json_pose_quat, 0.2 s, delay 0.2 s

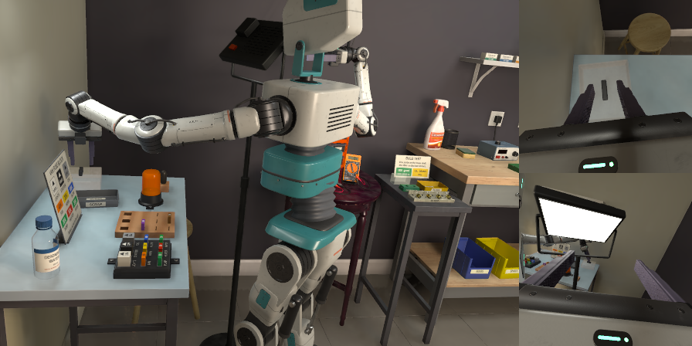R 293 -346 505, 58 81 -7, 81 -58 8, 128. L 692 385 93, 40 -27 -87, -57 -82 0, 48. Base. Camera -613 1222 597, 53 -79 -32, -81 -58 10
{"right": {"position": [0.293, -0.346, 0.505], "rotation": [0.285, -0.637, -0.359, -0.619], "gripper": 0.128}, "left": {"position": [0.692, 0.385, 0.093], "rotation": [0.073, 0.925, -0.287, 0.239], "gripper": 0.048}, "base": [0.000, 0.000, 0.000]}

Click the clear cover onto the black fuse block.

{"left": {"position": [0.697, 0.387, 0.068], "rotation": [0.079, 0.919, -0.304, 0.238]}}
